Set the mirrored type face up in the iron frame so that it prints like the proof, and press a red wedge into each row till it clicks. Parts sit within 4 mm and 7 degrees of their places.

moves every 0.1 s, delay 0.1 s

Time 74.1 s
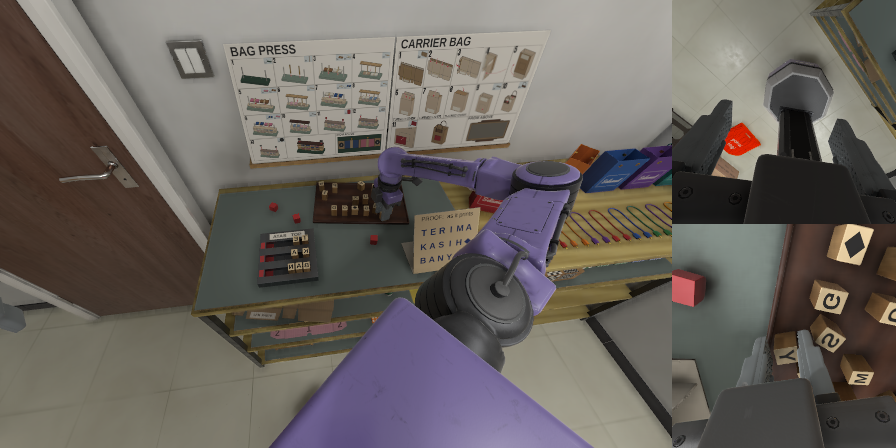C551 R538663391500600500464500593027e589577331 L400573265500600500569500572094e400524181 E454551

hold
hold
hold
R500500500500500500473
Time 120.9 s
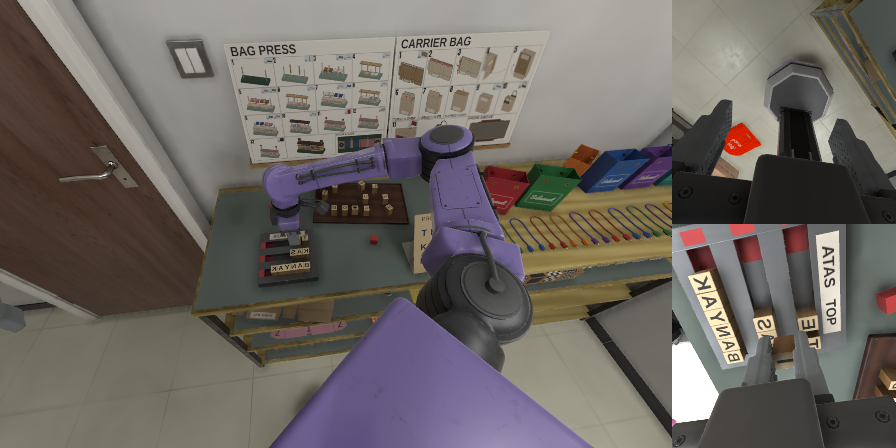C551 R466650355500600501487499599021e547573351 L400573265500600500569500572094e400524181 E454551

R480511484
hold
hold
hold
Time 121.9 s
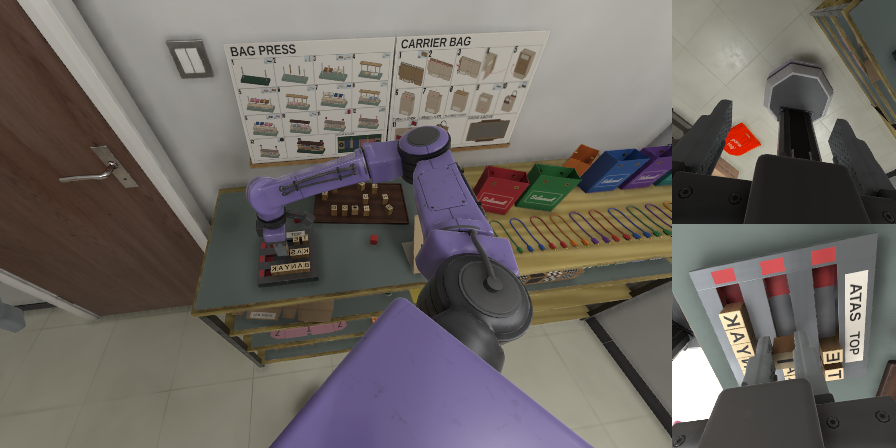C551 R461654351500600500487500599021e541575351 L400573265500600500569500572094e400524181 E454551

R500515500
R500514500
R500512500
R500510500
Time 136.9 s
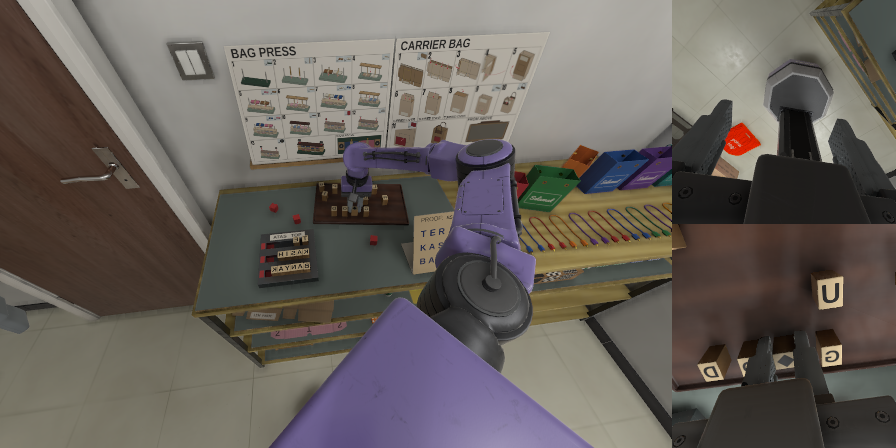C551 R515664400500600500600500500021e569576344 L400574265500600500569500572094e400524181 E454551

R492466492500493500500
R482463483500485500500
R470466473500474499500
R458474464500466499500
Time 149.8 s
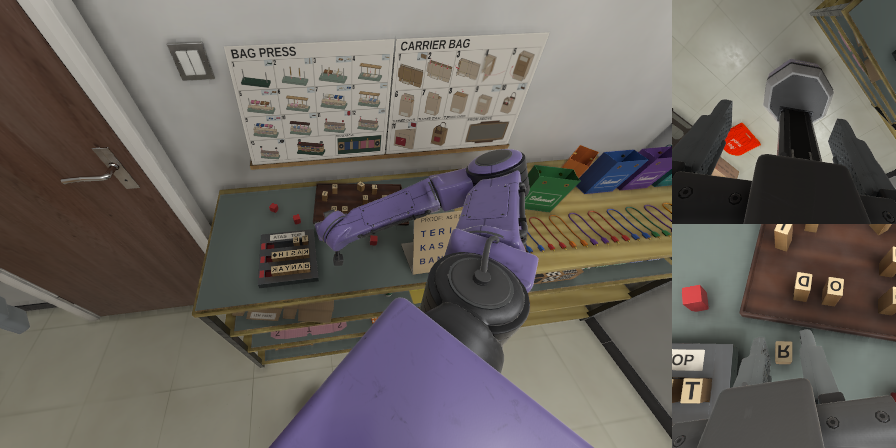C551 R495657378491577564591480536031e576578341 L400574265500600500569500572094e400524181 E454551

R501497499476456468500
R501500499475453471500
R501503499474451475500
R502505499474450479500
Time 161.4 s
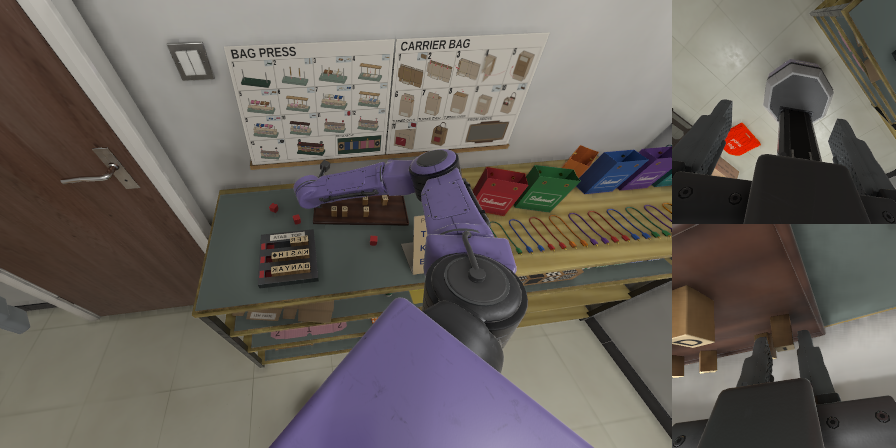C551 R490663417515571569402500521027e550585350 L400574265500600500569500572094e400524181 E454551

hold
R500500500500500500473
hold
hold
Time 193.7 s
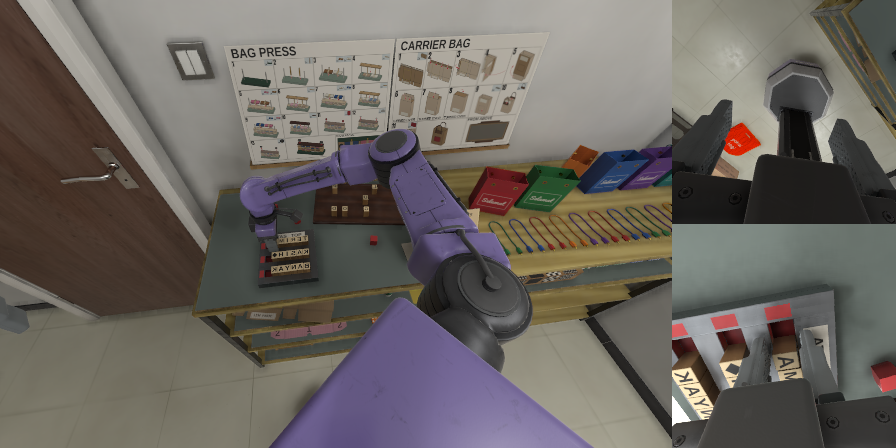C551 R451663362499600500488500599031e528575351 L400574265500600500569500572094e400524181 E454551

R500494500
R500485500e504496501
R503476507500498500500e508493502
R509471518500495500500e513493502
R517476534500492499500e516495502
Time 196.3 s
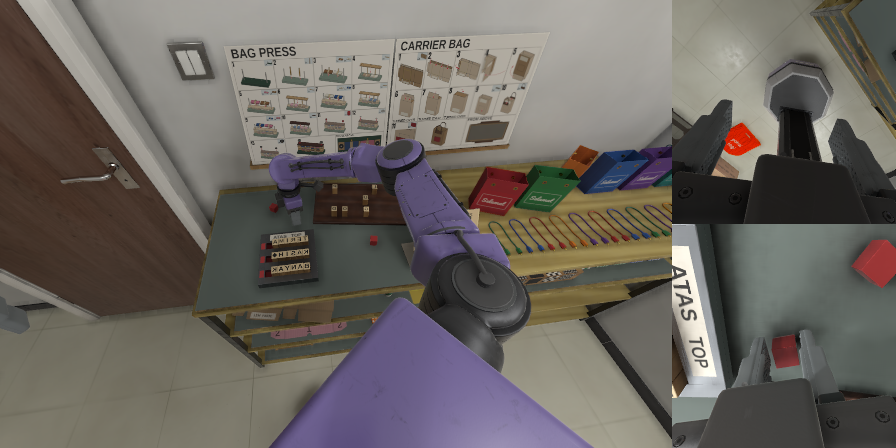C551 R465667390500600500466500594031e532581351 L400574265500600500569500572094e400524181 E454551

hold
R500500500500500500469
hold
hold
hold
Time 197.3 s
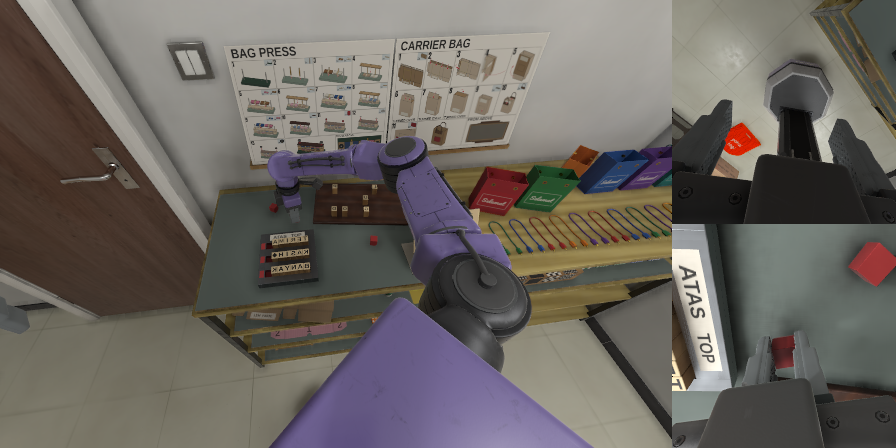C551 R463662388500600500467500595021e533578351 L400574265500600500569500572094e400524181 E454551

R467469452500511500500e491484501
R463474445500512500500e486486499
R464481443499512500500e482487498
R469491448499511500500e480493498
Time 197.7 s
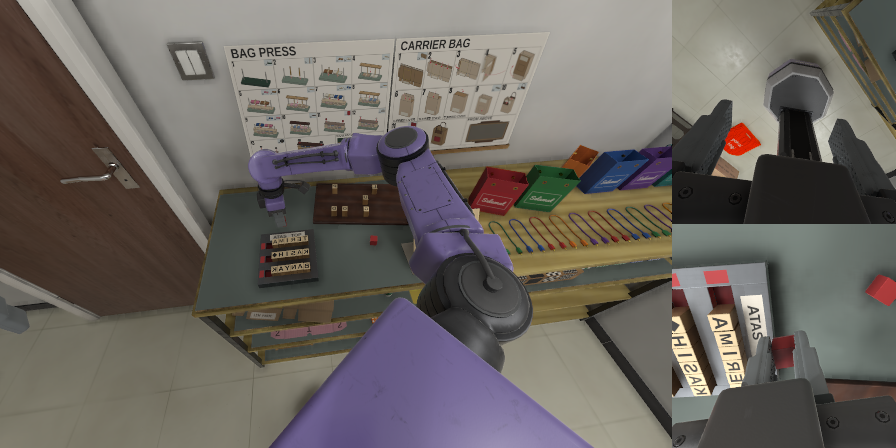C551 R453653373500600501479499598021e530573351 L400574265500600500569500572094e400524181 E454551

R477501456499509500500
R485506467500507500500
R492506480500504500500
hold
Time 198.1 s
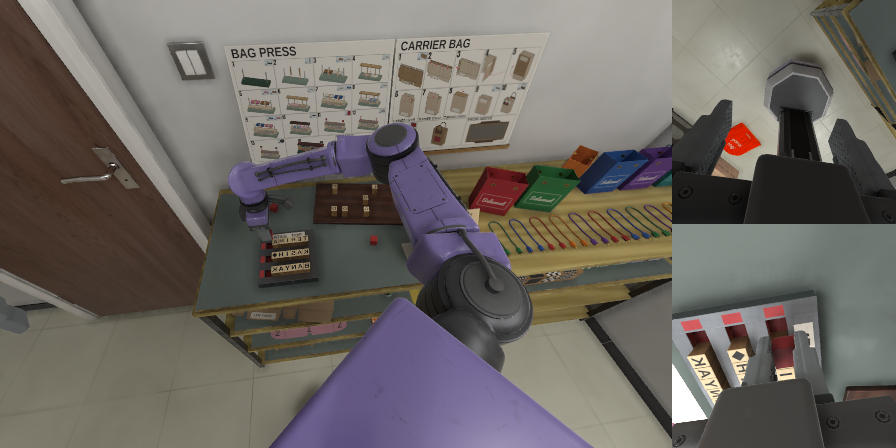C551 R447654362500600500487500599021e526572351 L400574265500600500569500572094e400524181 E454551

hold
hold
hold
R500505500
R500510500
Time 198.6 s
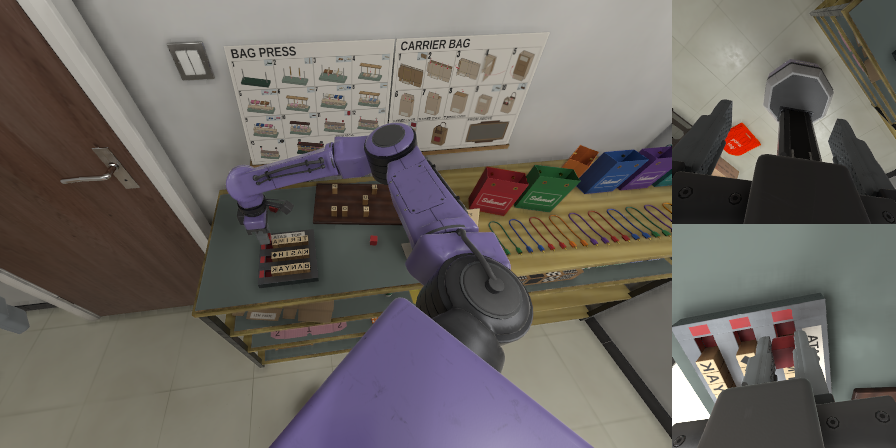C551 R447654361500600500488500599021e526572350 L400574265500600500569500572094e400524181 E454551

R500514500
R500516500
R500515500
R500513500
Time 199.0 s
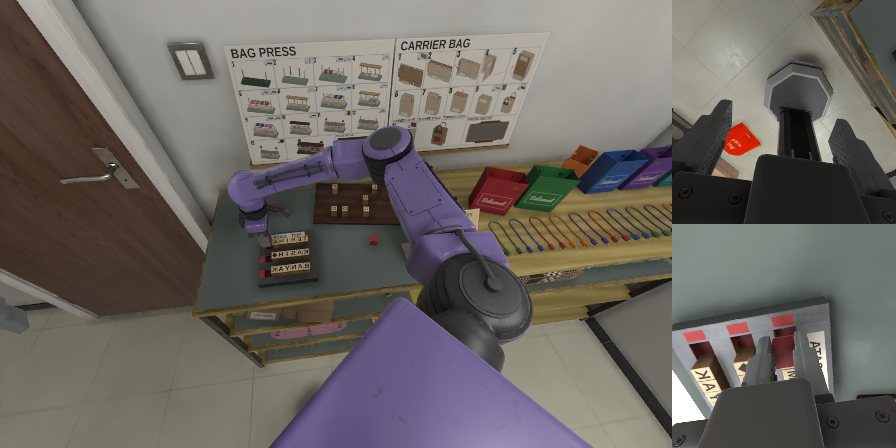C551 R447659361500600500487500599021e525574350 L400574265500600500569500572094e400524181 E454551

R500511500
R500510500
R500509500
R500508500
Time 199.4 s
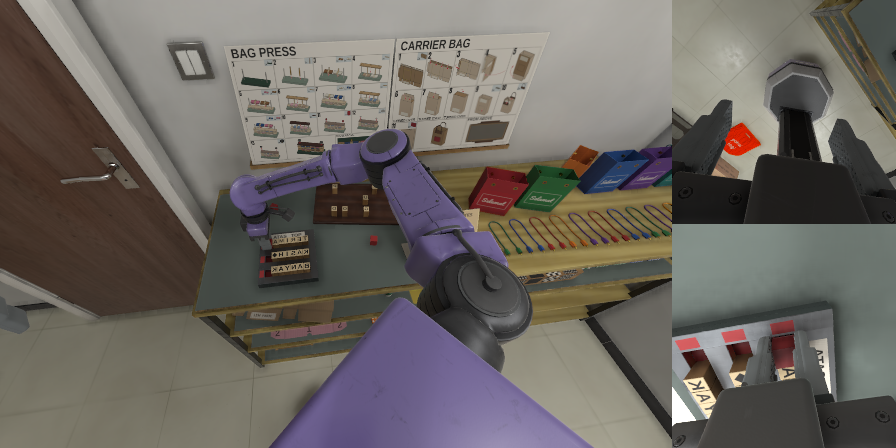C551 R447662361500600500487500599021e524575350 L400574265500600500569500572094e400524181 E454551

R500507500
R500507500
R500507500
R500509500
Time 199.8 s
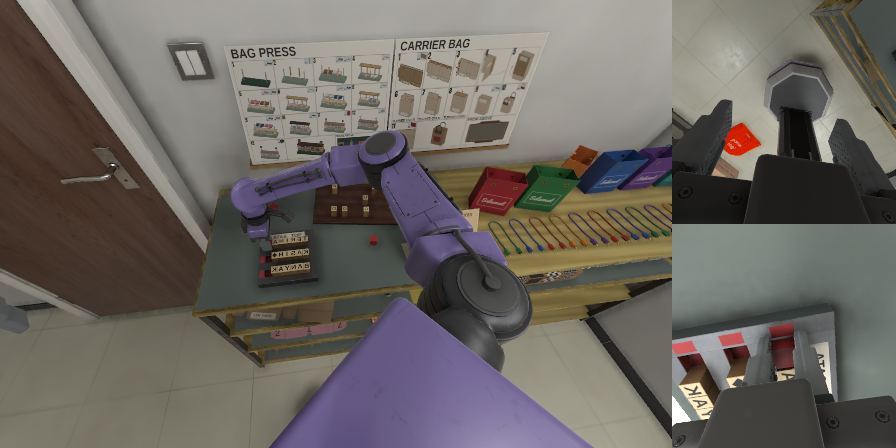C551 R446663362500600501487499599021e523576350 L400574265500600500569500572094e400524181 E454551

R500511500e502508499
R500512500 Le500500500
hold
hold
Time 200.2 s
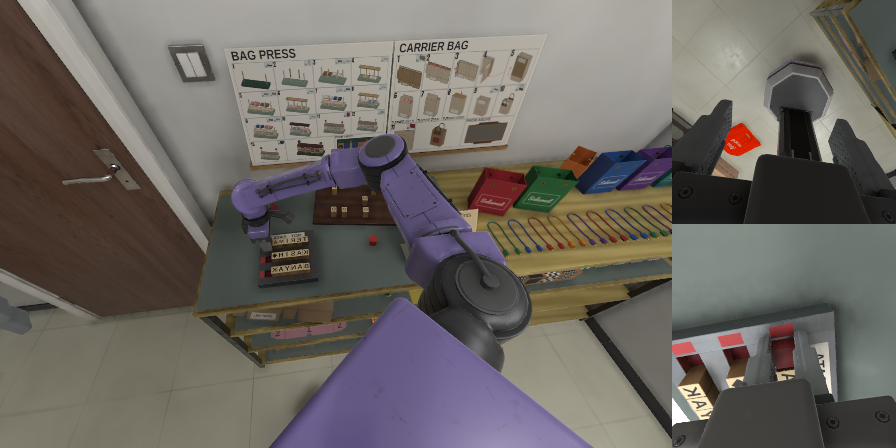C551 R446664362500600501487499599021e523578351 L400574265500600500569500572094e399524182 E454551

hold
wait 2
R500507499
R500504499
R500501499
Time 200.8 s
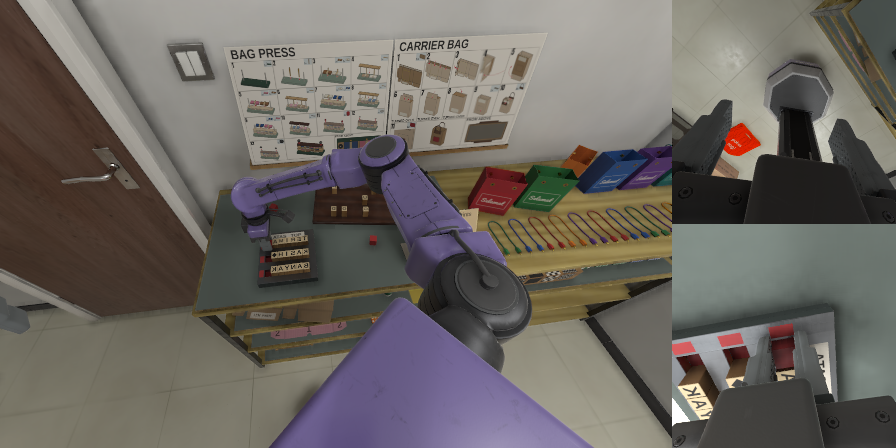C551 R446663362500600500487499599021e523578351 L400574265500600500569500572094e399524182 E454551

R500499499
R500498499
hold
hold
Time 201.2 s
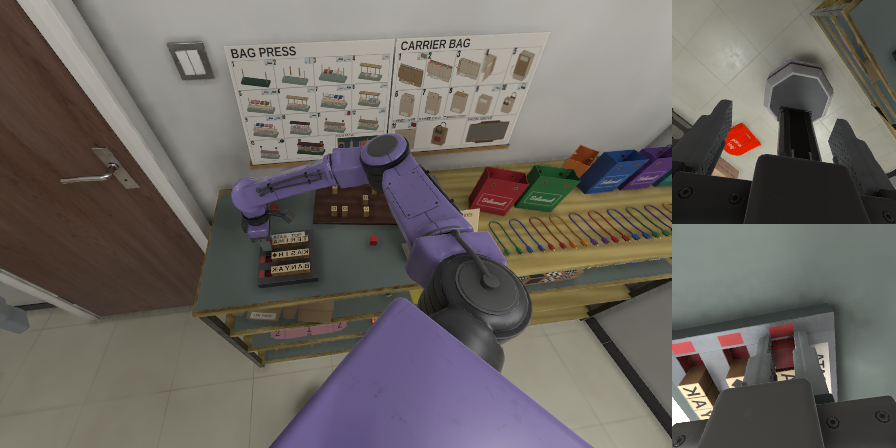C551 R447663361500600500487500599021e524577350 L400574265500600500569500572094e400524181 E454551

hold
R500498499500500500510
hold
hold
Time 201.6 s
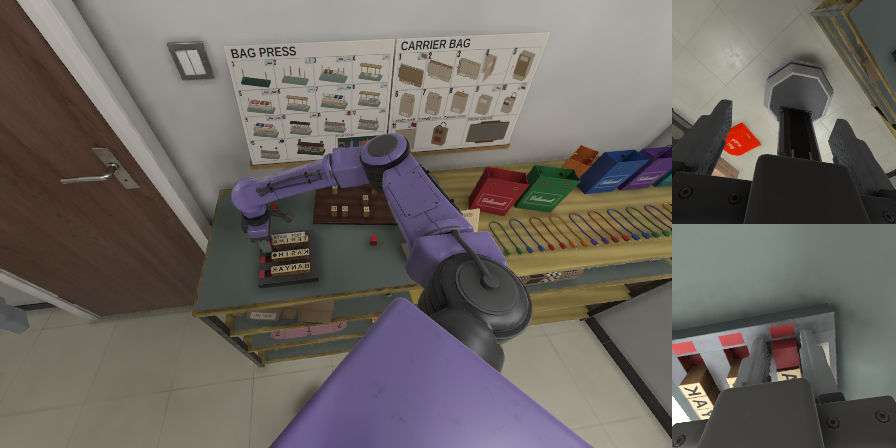C551 R447663361500600500487500599031e524577350 L400574265500600500569500572094e400524181 E454551

hold
R500496501
R500486501
R508477501
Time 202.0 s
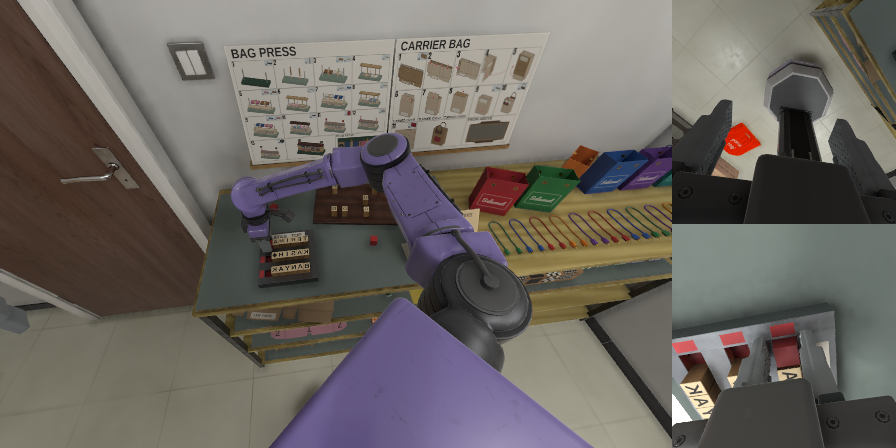C551 R447662361500600500487500599031e525576350 L400574265500600500569500572094e400524181 E454551

R522471502500502499500
R541474504499504497500
R558481506499505496500
R570490507499506495500
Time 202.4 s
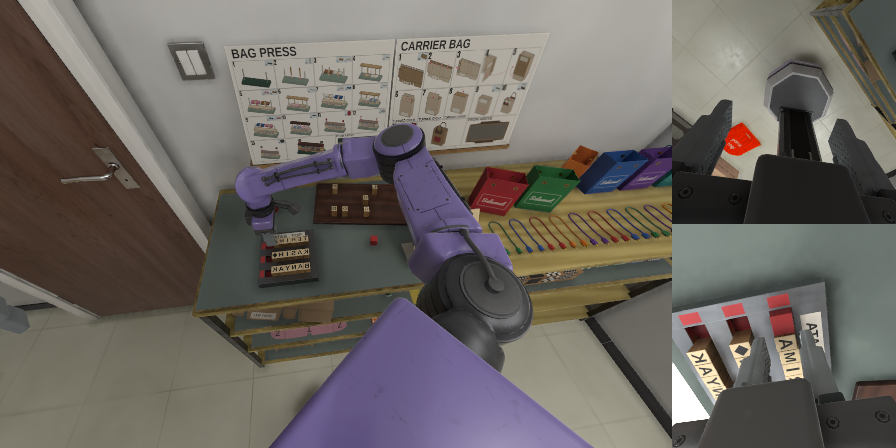C551 R456654362501600500490500600031e534571351 L400574265500600500569500572094e400524181 E454551

R577497507499506495500
R580502506500507495500e566503493
R581505506500507494500
R581507506500507494500
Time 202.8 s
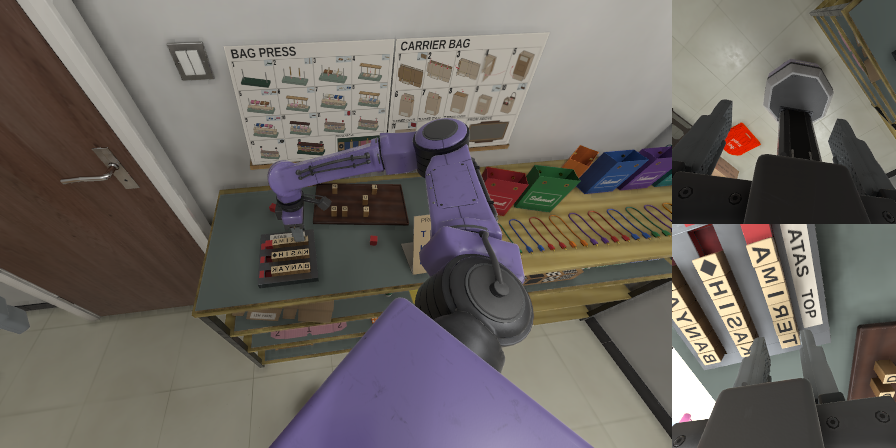C551 R478653364506600500497501600031e553571350 L400574265500600500569500572094e400524181 E454551

R581507507500507494500
R581508507500507494500
R580509506500507494500
R577511506500506494500
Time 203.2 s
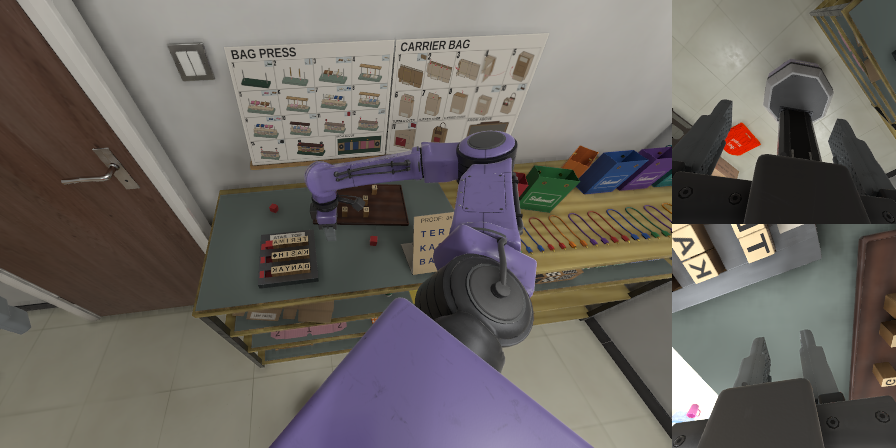C551 R502656366511599499504500600031e572573343 L400574265500600500569500572094e400524181 E454551

R572512505500506495500
R562513505500505495500
R551512504500504496500
R536510503500503497500
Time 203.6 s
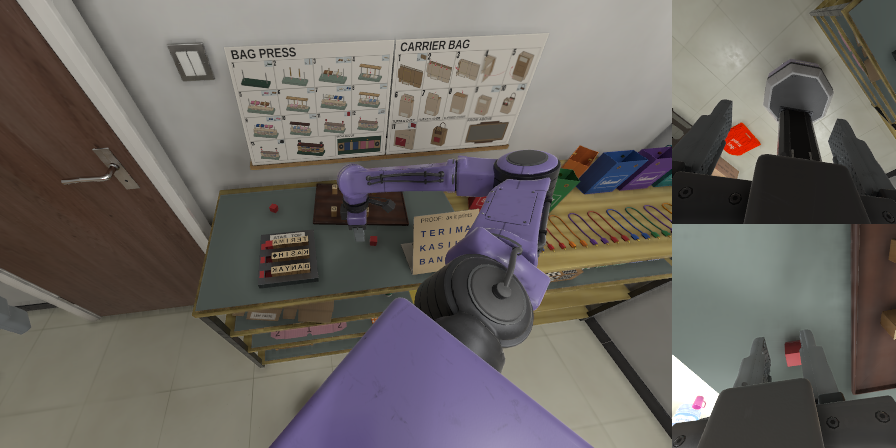C551 R522659368516599498510500600031e584576335 L400574265500600500569500572094e400524181 E454551

hold
R510504501
hold
hold
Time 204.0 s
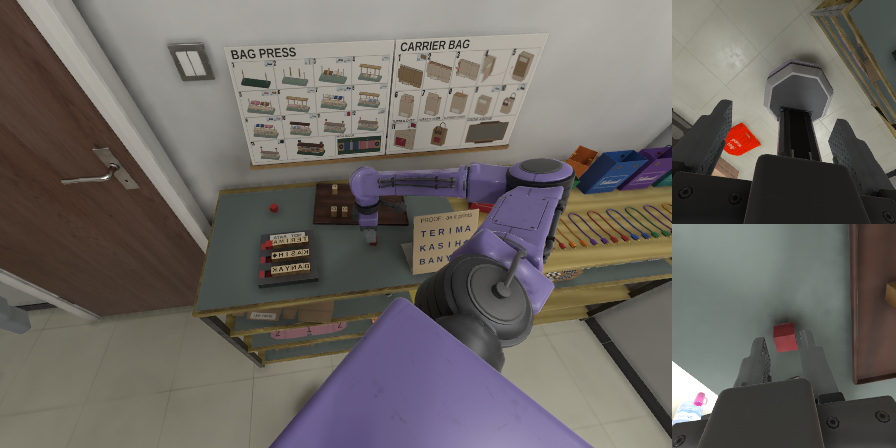C551 R527661368517599498511500599031e587577332 L400574265500600500569500572094e400524181 E454551

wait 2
R500503499
R500506499
R501510499
R502512500
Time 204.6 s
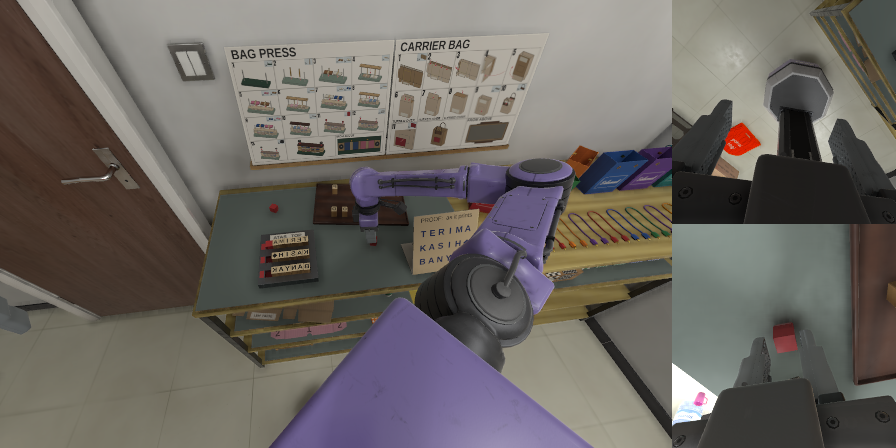C551 R527662368517599498511500599031e587577332 L400574265500600500569500572094e400524181 E454551

R502513500
R502511500
hold
R501504500
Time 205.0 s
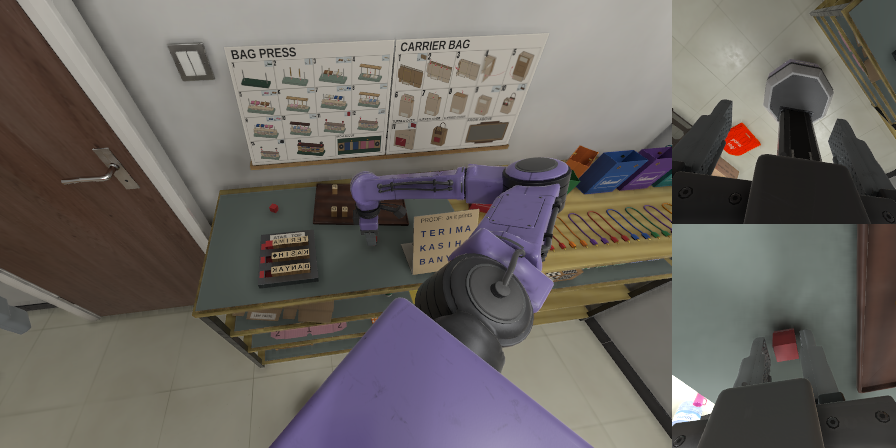C551 R528666368517598498511500599031e586577333 L400574265500600500569500572094e400524181 E454551

hold
hold
hold
R500500500500500500469
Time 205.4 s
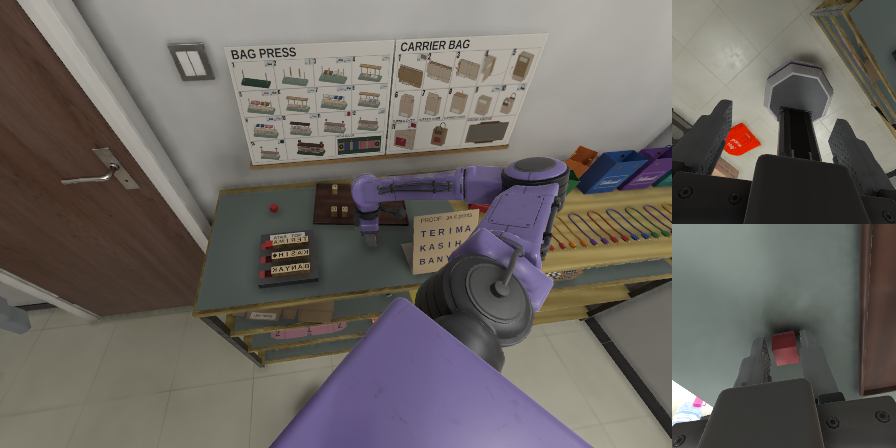C551 R528666368517598498511500599031e586577333 L400574265500600500569500572094e400524181 E454551

hold
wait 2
R499498499
R498491499
R494483498500499500500
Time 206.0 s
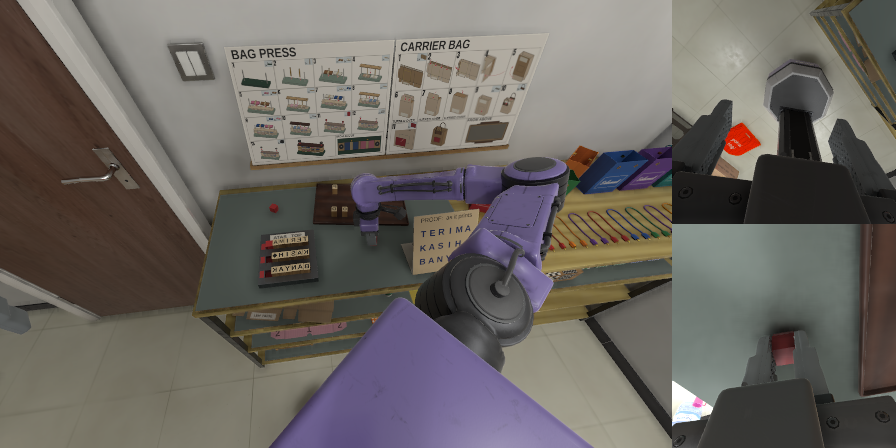C551 R528666368517598498511500599021e586577333 L400574265500600500569500572094e400524181 E454551

R481477495500498500500
R465475491500497500500
R447477487500495500500
R435479485500494500500
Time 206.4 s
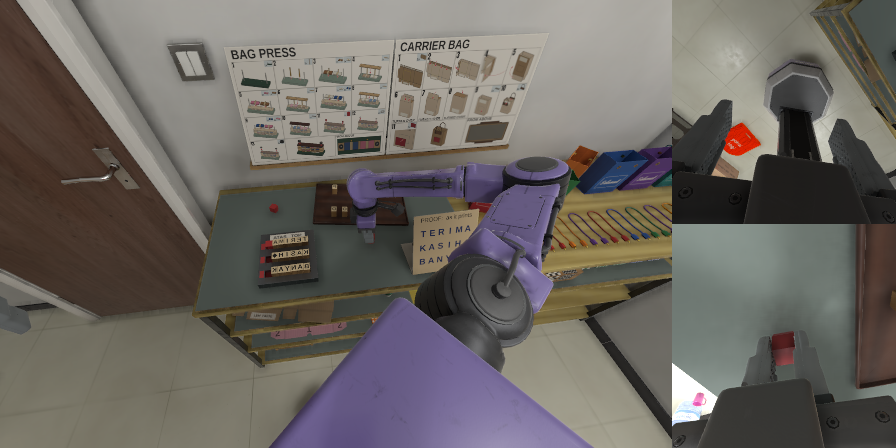C551 R522660367517599499509500600021e583576336 L400574265500600500569500572094e399524181 E454551

R427482483500494500500e447488534
R424483482500494500500e441487532
R423485481499494500500e435488529
R423485480499493500500e433487524
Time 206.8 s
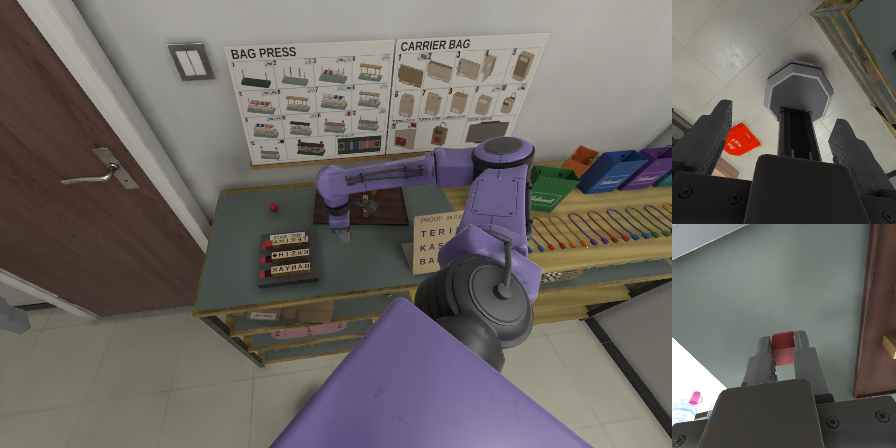C551 R501654362518598500503500600021e566572346 L400574265500600500569500572094e400524181 E454551

R422486480500493501500e429488519
R422488480500493501500e428489513
R422490481500494501500e426492508
R423493481500494501500e427496503
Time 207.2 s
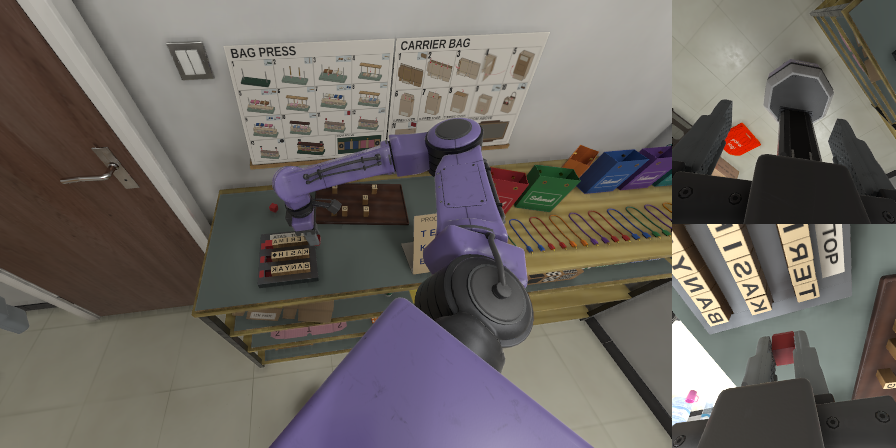C551 R478650356518598501496500600021e545568351 L400573265500600500569500572094e400524181 E454551

R428499482500494501500
R435506483500494501500
R447513486
R459515490500496501500
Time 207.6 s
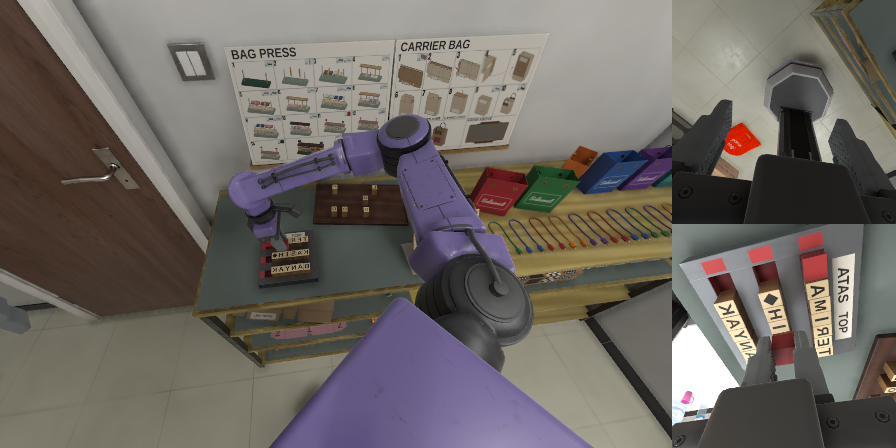C551 R457650351518598501490500600021e524569350 L400574265500600500569500572094e400524181 E454551

R475513494
hold
hold
hold
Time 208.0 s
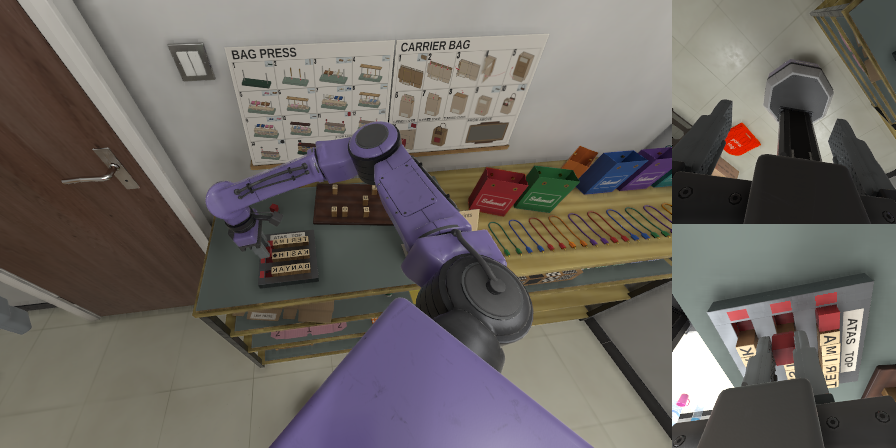C551 R448654349517598502487500599021e518571349 L400574265500600500569500572094e400524181 E454551

hold
hold
R500505500
R500509500
R501514500e499510500
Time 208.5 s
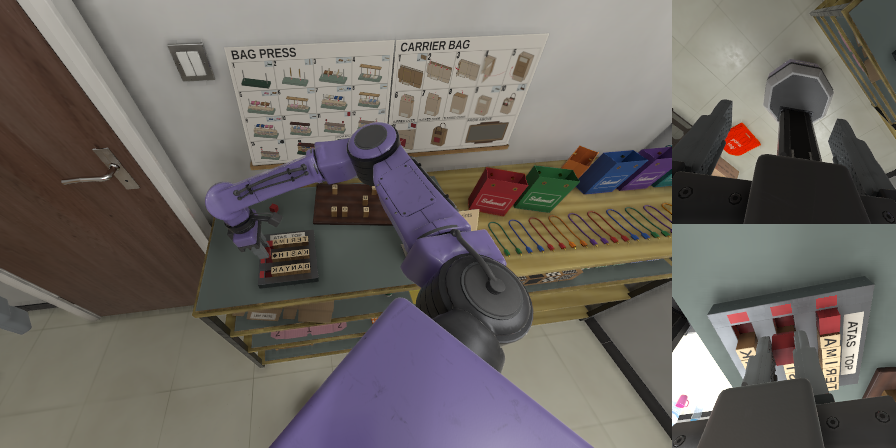C551 R448655349517599502487500599021e518571349 L400574265500600500569500572094e400524181 E454551

R500515500
R500515500
R500513500
R500511500
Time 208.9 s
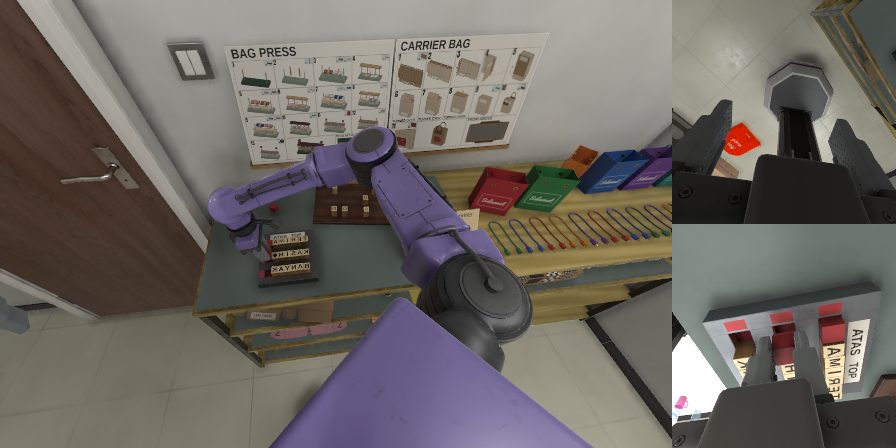C551 R448658349517599502487500599021e517574348 L400574265500600500569500572094e400524181 E454551

R500510500
R500509500
R500509500
R500508500
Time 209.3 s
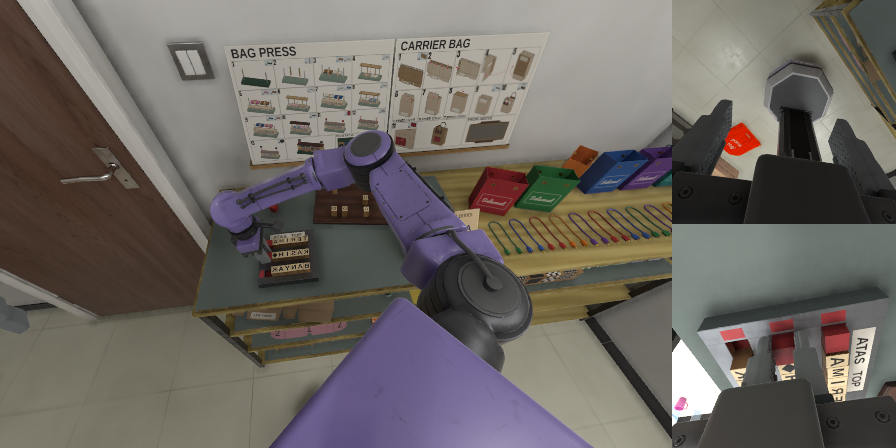C551 R448661349517598502487500599021e516575348 L400574265500600500569500572094e400524181 E454551

R500507500
R500507500
R500509500
R500511500
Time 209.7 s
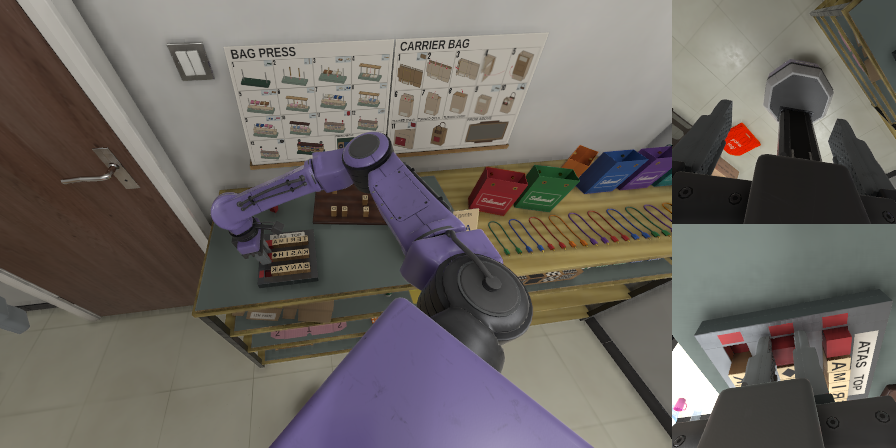C551 R448662350517598503487500599021e515575348 L400574265500600500569500572094e400524181 E454551

R500512500
hold
hold
hold
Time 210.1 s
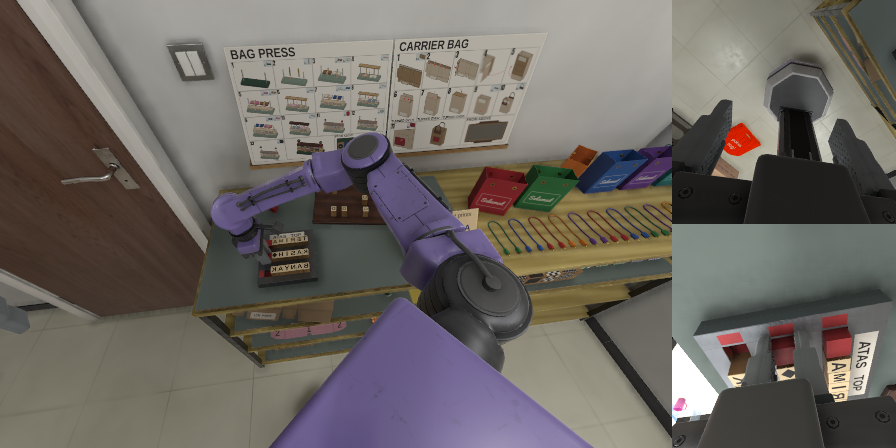C551 R448663350517598502487500599021e515576349 L400574265500600500569500572094e399524182 E454551

hold
R500507499
R500503499
R500501499
R500499499
R500498499
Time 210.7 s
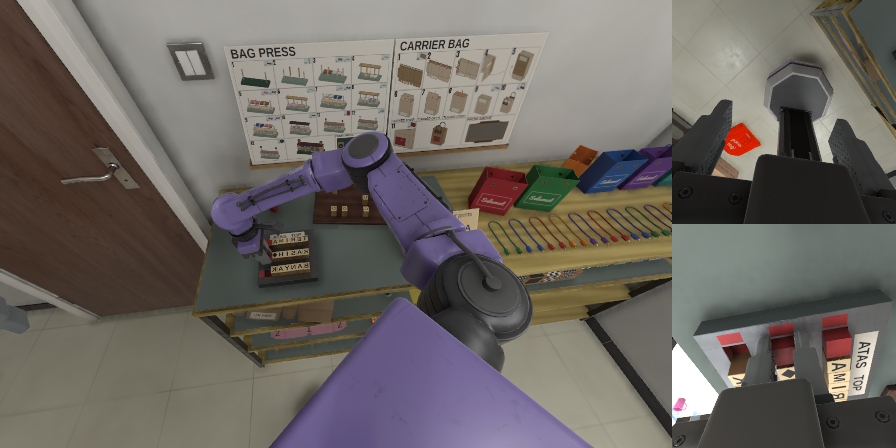C551 R448662349517598502487500599021e516575348 L400574265500600500569500572094e400524181 E454551

hold
hold
hold
R499498499500500500513
hold
